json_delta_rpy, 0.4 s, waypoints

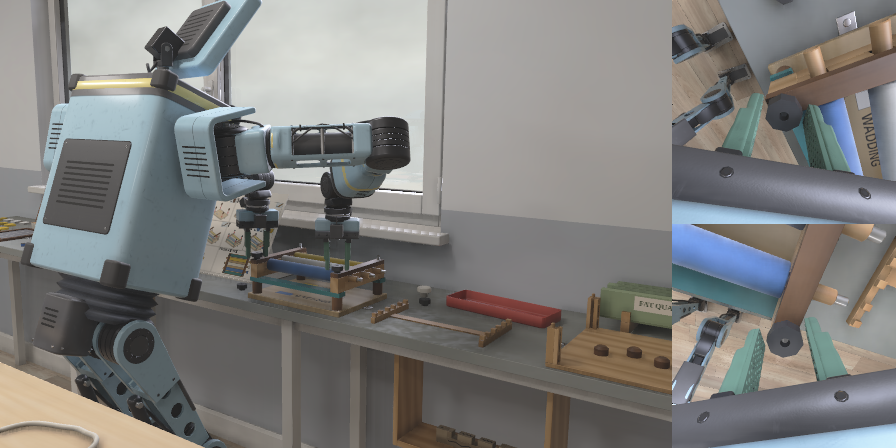R 389 -287 892, 0 0 -100, 54 -84 0, 39. L 385 -9 891, -1 2 -100, 82 -57 -2, 39. Base. Camera -989 -1291 1274, 80 58 -16, 59 -81 1

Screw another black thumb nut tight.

{"right": {"position": {"x": -0.1, "y": -0.1, "z": -0.1}, "rotation": {"roll": 0.0, "pitch": 0.0, "yaw": -2.8}, "grip": 0.00}, "left": {"position": {"x": -0.3, "y": 0.3, "z": 0.1}, "rotation": {"roll": -0.1, "pitch": -0.1, "yaw": -1.9}, "grip": 0.00}, "base": {"forward": 0.0, "left": -0.1, "turn_left": 0.0}}
